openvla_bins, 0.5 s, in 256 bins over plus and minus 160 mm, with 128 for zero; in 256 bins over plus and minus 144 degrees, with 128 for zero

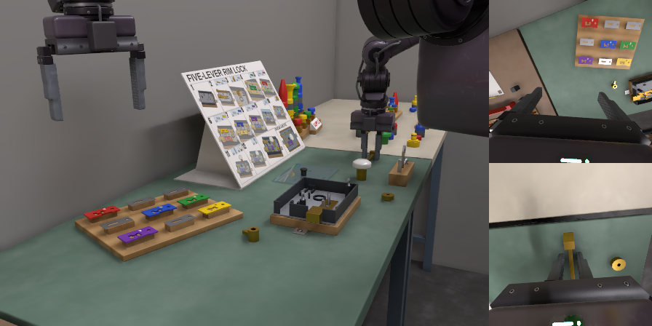R 352 -22 1280, 2 96 28, 89 11 -45, 24. L -204 -81 647, 3 96 28, 77 -20 61, 110. Base. Camera 1208, -2 -96 -28

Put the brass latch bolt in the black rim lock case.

128 128 128 128 128 128 0 128 128 128 128 128 128 255 128 128 128
